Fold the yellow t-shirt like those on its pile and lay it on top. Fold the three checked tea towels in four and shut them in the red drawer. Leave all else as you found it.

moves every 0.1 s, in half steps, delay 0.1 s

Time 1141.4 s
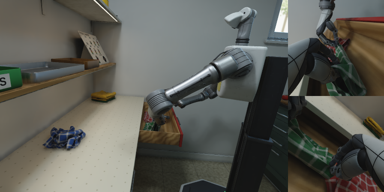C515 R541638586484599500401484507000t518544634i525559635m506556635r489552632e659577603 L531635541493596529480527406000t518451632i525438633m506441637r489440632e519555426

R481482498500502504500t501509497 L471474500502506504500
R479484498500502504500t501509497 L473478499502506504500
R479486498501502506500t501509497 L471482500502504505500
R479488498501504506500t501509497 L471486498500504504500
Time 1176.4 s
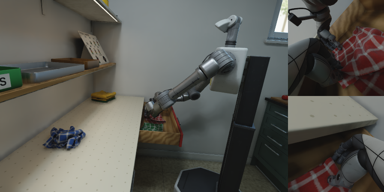C515 R516654651485598491449500586040t514523635i525579635m506578636r489579632e623587617 L516649610483593531494531405001t517461634i526445636m506443636r489448632e539572494

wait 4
Rt501505500i500496500m500496500r500496500
Rt501508500i500493500m500492500r500492500
Rt502511500i500490500m500490500r500490500
Rt502511500i500490500m500489500r500489500
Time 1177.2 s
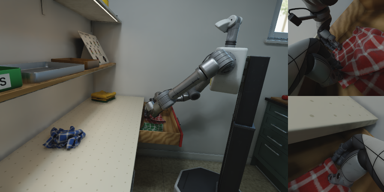C515 R516654652485598491450500586028t515528635i525574635m506573636r489574632e623587617 L516649610483593531494531405001t517461634i526445636m506443636r489448632e539572494

Rt501505500i500492500m500494500r500494500
Rt501505500i500494500m500494500r500494500
Rt500503499i499498499m500498499r500494500
Rt501511497i499495498m500496498r500493500
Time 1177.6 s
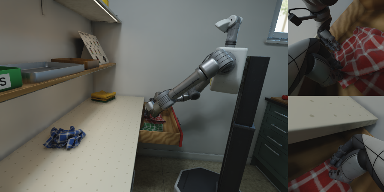C515 R516654652485598491450500586011t516537635i525564636m506564636r489564632e623587617 L516649610483593531494531405001t517461634i526445636m506443636r489448632e539572494

Rt502516494i499492497m500495497r500494499
Rt501515495i499492498m500495498
Rt500511496
Rt500510496
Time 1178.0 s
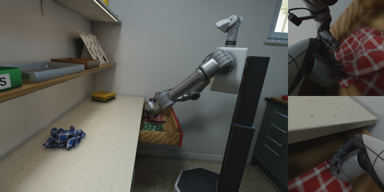C515 R516654652485598491450500586000t518545632i524560634m506560634r489557631e623587617 L516649610483593531494531405001t517461634i526445636m506443636r489448632e539572494

Rt500509497i499495498
Rt500507498i500496499m500498500
Rt500505499i500497499
Rt500504499r500499500
Rt500502500i499498500
Rt499500500i500499500m500499500r500499500
Rr500499500
Rt500499500r500499500
hold
Rt500499500i500501500
hold
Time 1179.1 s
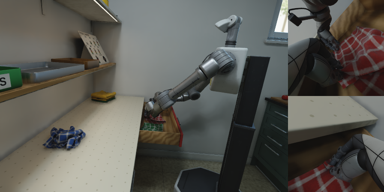C515 R516654652485598491450500586000t517543633i525559635m506559635r489555631e623587617 L516649610483593531494531405001t517461634i526445636m506443636r489448632e539572494

Rt500503499i500499500m500499500
Rt500508498i499496499m500498499
Rt501509497i499495498m500498499
Rt500508497m500498499
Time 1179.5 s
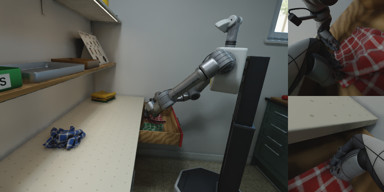C515 R516654652485598491450500586000t518544633i525559635m506558635r489555631e623587617 L516649610483593531494531405001t517461634i526445636m506443636r489448632e539572494

Rt500508497
Rt500508497
Rt500508497
Rt500508498
Rt500508498
R502494499t500508497 L504496498
R504486498t500507497r500499500 L505490496
R508478499t500507497m500497499 L506484495
R511472499t500508497 L508480494
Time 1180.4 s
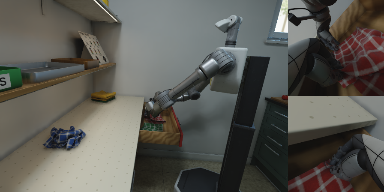C515 R516653652484598491450500586000t518545633i525560635m507559635r489555631e623587617 L516648610483593531494531405001t517461634i526445636m506443636r489448632e538572494

R513466499t500508498i499495499 L511478495497500499500
R514462498t500508498e516498515 L514474496
R515462500t500508497e516496517 L514470498
R515462500t500509497i499494498 L517470499t501492498i498506498
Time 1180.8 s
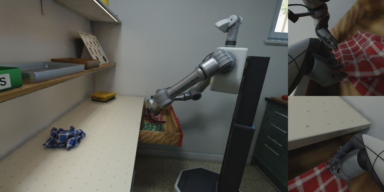C515 R519646652484598491450500586000t518545634i524560635m507558635r489555631e628587620 L518644609484594530494530405001t517461634i526445636m506443636r489448632e534569492

R517462499t501509497m500497499r500499500 L519470498t501491498i498507498m500504499
R518462501t501509497 L516468497t501490497m500504498
R520462500t501509497 L520466500t501489497i498508497
R520464500t501509497 L522468499t501487496i498509497m500505498
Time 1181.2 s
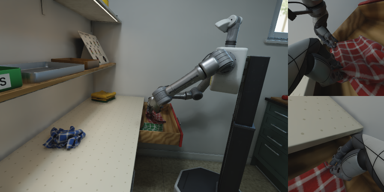C515 R522638652484598491450500586000t518545634i524559635m507558635r489554631e632587622 L522637609483594530494530405000t517461634i526445636m507444636r489448632e531565490

R521466502t501509497 L520470500t501488496
R518468501t501509497 L518470501t501487496
R515476500t501509497 L516476501t501487496
R513482499t501509497 L513482500t501488497
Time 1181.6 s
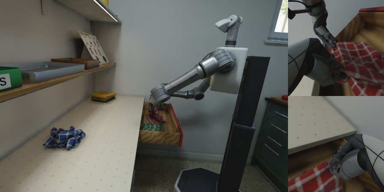C515 R526631652484598491450500586000t518544634i524559635m507558635r489554631e636588624 L526631610484594530494530405000t517461634i526445636m507444636r489448632e528561489

R508488499t501509497 L508488499t501491498i498507498m499504498
Rt501509497 Lt501493498i498506498
Rt501509497 Lt501492498
Rt501509497 L502498499t501492498
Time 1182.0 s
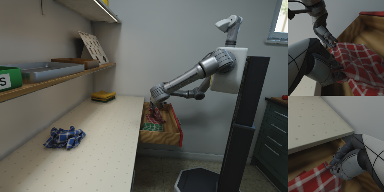C515 R528629652484598491450500586000t518544634i524559635m507558635r489554631e637588625 L527629610484594530494530405001t517461635i526445636m507444636r489448632e527560489

Rt501509497 Lt501492498
Rt501509497 Lt501492498
R502496499t501509497 L501496497t501492498
R504486500503498501500t501509497 L504486498t501492498
R507476501503494501500t501509497 L506476499t501492498
R507464501503492501500t501509497e505488522 L509464500t501492498
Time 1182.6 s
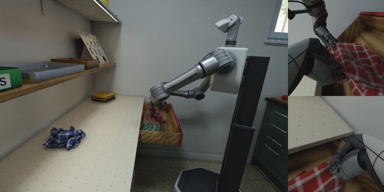C515 R528628652484598491449499586000t518544634i524559635m507558635r489554631e638588625 L528628610484594530494530405001t517461635i526445636m507444636r489448632e527559489

R507454501504490498500t501509497 L510456502t501492498
R508448503504488498500t501509497 L508450503t501491498
R508446503504488498500t501509497 L505448502t501492498e476460506
R506444504504488498500t501509497 L505444502t501491498e476456506
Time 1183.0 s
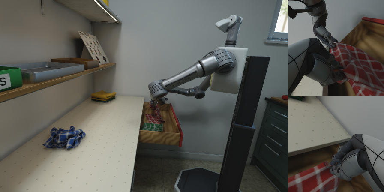C515 R530619653485599493443497582000t518545634i524559635m507558635r489554631e640585630 L529619611484594530494530405001t517461635i526445636m507444636r489448632e523554489

R503446503504488498500t501509497 L505444502e479456507
R502446504504488500500t501509497 L503446501t501490497i498507497e481458506
R501446502504488500500t501509497 L501448502502500499500t501492498i498506498e481458506
R499446503t501509497 L499448503
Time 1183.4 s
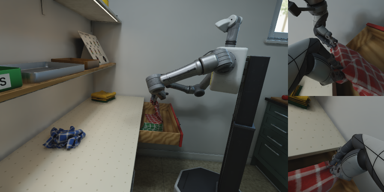C515 R531608654486599495436495576000t518545634i524559635m507558635r489554631e640582635 L530608612484594530494530405001t517461635i526444636m507444636r489448632e518545490

R496448502t501509497 L496448502
R492448501t501509497 L494448501
R487448501t501509497 L490448502
R484448503t501509497 L484448503
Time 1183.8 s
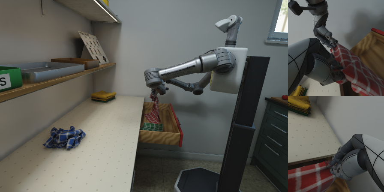C515 R530597655487599495433494574000t518545634i524560635m507558635r489554631e637578639 L529597613484594531494531405001t517461635i525444636m507444636r489448632e515535490

R481448502t501509497 L478450501
R477448502t501509497e461470516 L476450500
R472450502t501509497 L474450501
R470450501t501509497m499497499 L470452501
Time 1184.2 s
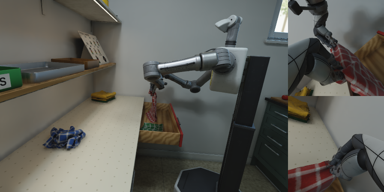C515 R525586656487599495434495574000t518545634i524560635m507558635r489554631e631573641 L524586614484594531494531405001t517461635i525444636m507444636r489448632e512525491

R467452500t501509497 L468452502
R470456501t501509497 L470456501
R473462499t501509497 L473462499
R479472498t501509497 L479472498
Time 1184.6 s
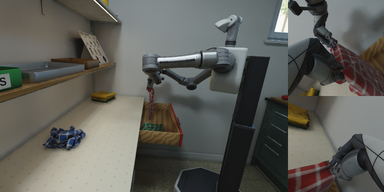C515 R518577657487599495433495574000t518545634i524560635m506558635r489554631e622567643 L517577615484594531494531405001t517461635i525444636m507444636r489448632e510515491

R484480499t501509497 L484478499
R493488499t501509497
Rt501509497 L499494498
Rt501509497 Le501494506
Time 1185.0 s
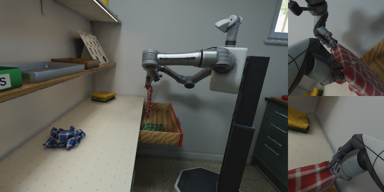C515 R514572657487599495433495574000t518545634i524560635m506558635r489554631e617564643 L514572615484594531494531405001t517461635i525444636m507444636r489448632e509510490

Rt501509497
Rt501509497
Rt501509497
Rt501509497
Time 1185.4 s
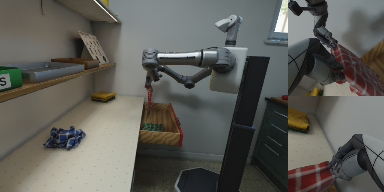C515 R514572657487599495433495574000t518545634i524560635m506558635r489554631e617564643 L514572615484594531494531405001t517461635i525444636m507444636r489448632e509509491

Rt501509497
Rt501509497i499494498
Rt501509497
Rt501509497
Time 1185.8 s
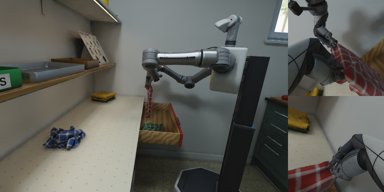C515 R514572657487599495433495574000t518545634i524560635m506558635r489554631e617564643 L514572615484594531494531405001t517461635i525444636m507444636r489448632e509509491

Rt501509497
Rt501509497
Rt501509497
Rt501509497
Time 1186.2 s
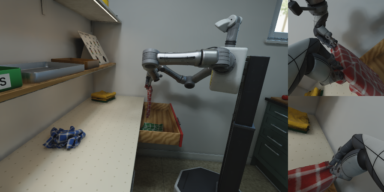C515 R514572657487599495433495574000t518544634i524559635m506558635r489554631e617564643 L514572615484594531494531405001t517461635i525444636m507444636r489448632e509509491

Rt501509497
Rt501509497
Rt501509497
R499498498t501509497 L499500498
